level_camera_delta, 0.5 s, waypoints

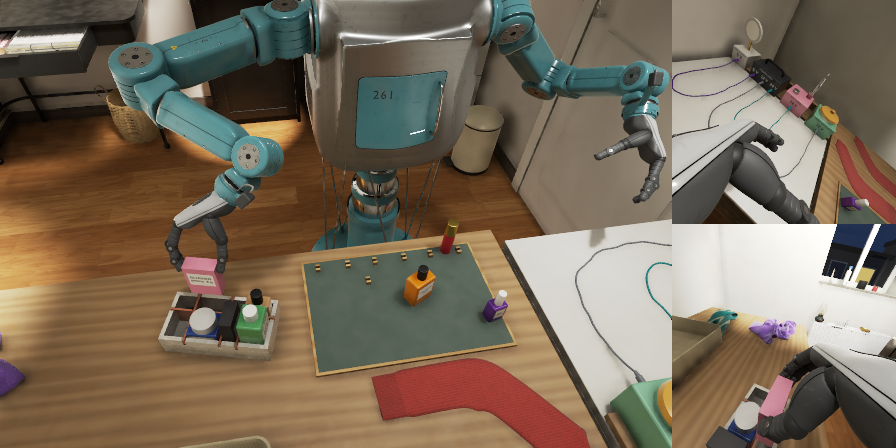R -241 624 476, -4 87 -49, -100 0 10, 55, tips 15 9 125, 21 78 125, 4 79 125. L 586 594 683, -73 41 -55, -69 -44 58, 96, tips 15 12 123, 21 -106 124, 4 -106 125. Base. Camera 802, 0 74 68, 100 0 0

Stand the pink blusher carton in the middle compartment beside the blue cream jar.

R500534500500500500486t501511500i500493499m500496499 L500501500500500500500 B500499500
